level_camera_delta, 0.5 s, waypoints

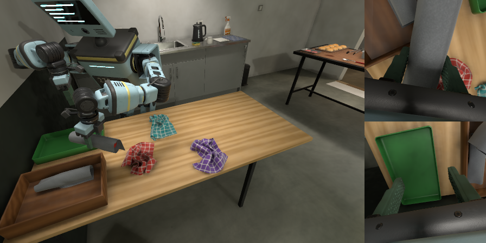R -529 374 721, 1 100 -1, 40 -1 -92, 70. L -391 489 549, -20 98 7, 27 -1 96, 49. Base. Camera 681, -2 59 81, 100 4 0

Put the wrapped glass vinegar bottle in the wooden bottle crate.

R500500500 L500499500500500500490 B500502492
